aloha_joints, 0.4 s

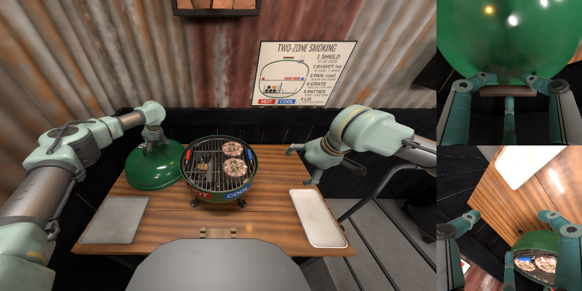R joints 84 62 -69 133 116 -123 0, 455 -304 265, 42 -9 -91, -27 94 -21, 109, tips 0 -63 147, 54 31 146, -54 31 147. L joints 88 28 -97 56 98 -98 61, 690 343 154, 21 36 -91, -98 5 -21, 49, tips 0 32 146, 28 -16 147, -28 -16 147. Torso joints 340. Base. Head 0 40. Camera 111 -1 642, 76 0 -65, 0 -100 0
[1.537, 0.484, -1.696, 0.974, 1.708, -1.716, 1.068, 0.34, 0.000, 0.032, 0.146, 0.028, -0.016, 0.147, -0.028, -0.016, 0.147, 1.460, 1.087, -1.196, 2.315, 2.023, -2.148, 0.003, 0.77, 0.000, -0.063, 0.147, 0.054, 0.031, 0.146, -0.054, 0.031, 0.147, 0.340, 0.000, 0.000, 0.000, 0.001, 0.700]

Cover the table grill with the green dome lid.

[1.528, 0.484, -1.695, 0.968, 1.697, -1.704, 1.060, 0.16, 0.000, 0.022, 0.146, 0.017, -0.010, 0.146, -0.017, -0.010, 0.146, 1.460, 1.087, -1.196, 2.315, 2.023, -2.148, 0.003, 0.77, 0.000, -0.062, 0.147, 0.054, 0.031, 0.146, -0.054, 0.031, 0.147, 0.340, 0.000, 0.000, 0.000, 0.001, 0.700]
